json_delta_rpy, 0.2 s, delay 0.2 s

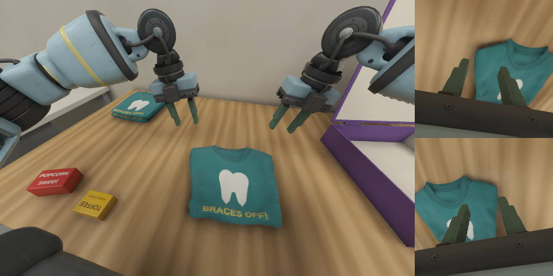R 592 -101 127, -1 21 -98, 18 -96 -20, 45. L 554 169 126, -1 -21 -98, 19 -96 20, 45. Base. Head 15 42. Camera 240 22 359, 72 19 -67, 26 -97 0

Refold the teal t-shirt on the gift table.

{"right": {"position": {"x": 7.9, "y": 6.5, "z": -13.4}, "rotation": {"roll": -1.0, "pitch": 2.6, "yaw": 0.5}, "grip": 0.38}, "left": {"position": {"x": 9.9, "y": -6.6, "z": -13.8}, "rotation": {"roll": 0.3, "pitch": 2.4, "yaw": -0.3}, "grip": 0.38}}
